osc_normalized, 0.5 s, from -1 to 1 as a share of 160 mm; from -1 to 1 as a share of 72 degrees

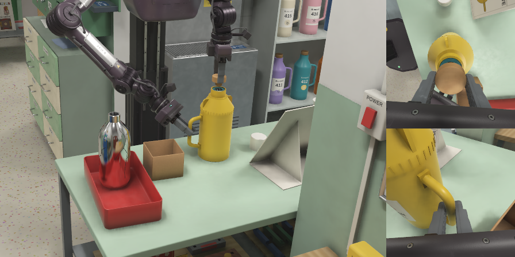R 498 -78 113, 61 58 -54, 69 -73 0, 13. L 497 16 300, 0 0 -100, 97 -26 0, 46. Base. Camera 1995 -845 924, -80 42 -43, 44 90 5

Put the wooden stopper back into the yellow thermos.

[0.000, 0.000, 0.000, 0.000, 0.000, 0.000, 0.99, -0.003, 0.009, -0.004, 0.000, 0.000, 0.000, 0.41, 0.000, 0.000, 0.000]
